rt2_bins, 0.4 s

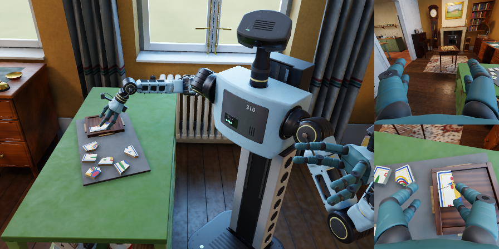R 331 -652 853, 57 -24 -79, -45 -89 -5, 68, tips 19 -42 131, 19 43 131, -19 42 131, -19 -42 131. L 361 372 1241, 85 -52 -7, -52 -85 -7, 112, tips 19 66 131, 19 -66 131, -19 -66 131, -19 66 131. Base. Camera 872 533 1644, -57 -62 -54, -75 67 2

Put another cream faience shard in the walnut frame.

0 127 169 132 125 130 71 100 128 128 128 128 128 128 128 128 128 128 128 128 128 128 128 128 128 128 0 128 128 128 128 128 128 128 128 128 128 128 128 128 128 128
